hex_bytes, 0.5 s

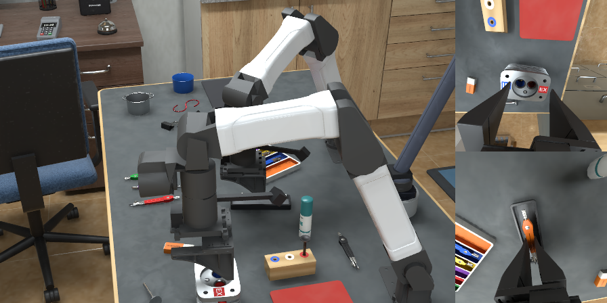R 71 781 1159, 0 100 1, -1 1 -100, 12. L -6 693 822, 2 100 -3, 6 -3 -100, 75. Camera 815, -1 50 87, 100 1 0

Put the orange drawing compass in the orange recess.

8D25367848097FC4AEF78800800800800800800000
